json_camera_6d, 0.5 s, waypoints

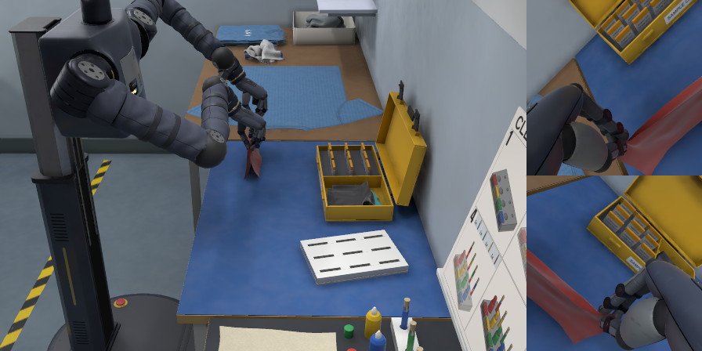R -32 -91 1901, 2 88 48, 99 -7 10, 0, tips 16 35 124, 25 45 124, 6 45 124, -10 43 56, -22 42 51. L -27 -191 2080, 1 88 48, -99 -7 15, 0, tips 14 -37 124, 23 -47 125, 7 -48 124, -10 -43 56, -22 -42 51. Base. Camera 946, -1 -88 -48
{"right": {"position": [-0.032, -0.091, 1.901], "rotation": [-0.119, -0.476, 0.871, 0.993, -0.073, 0.096], "gripper": 0.000, "thumb": [0.016, 0.035, 0.124], "index": [0.025, 0.045, 0.124], "middle": [0.006, 0.045, 0.124], "ring": [-0.010, 0.043, 0.056], "little": [-0.022, 0.042, 0.051]}, "left": {"position": [-0.027, -0.191, 2.080], "rotation": [-0.161, 0.473, -0.866, -0.987, -0.067, 0.147], "gripper": 0.000, "thumb": [0.014, -0.037, 0.124], "index": [0.023, -0.047, 0.125], "middle": [0.007, -0.048, 0.124], "ring": [-0.010, -0.043, 0.056], "little": [-0.022, -0.042, 0.051]}, "base": [0.000, 0.000, 0.000]}

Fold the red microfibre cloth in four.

{"right": {"position": [-0.032, -0.096, 1.898], "rotation": [-0.120, -0.475, 0.872, 0.993, -0.072, 0.097], "gripper": 0.000, "thumb": [0.019, 0.065, 0.110], "index": [0.019, 0.033, 0.118], "middle": [0.004, 0.033, 0.116], "ring": [-0.010, 0.043, 0.056], "little": [-0.021, 0.041, 0.051]}, "left": {"position": [-0.027, -0.197, 2.078], "rotation": [-0.161, 0.472, -0.867, -0.987, -0.067, 0.147], "gripper": 0.000, "thumb": [0.018, -0.067, 0.110], "index": [0.019, -0.032, 0.118], "middle": [0.004, -0.035, 0.117], "ring": [-0.010, -0.042, 0.056], "little": [-0.021, -0.042, 0.051]}, "base": [0.000, 0.000, 0.000]}
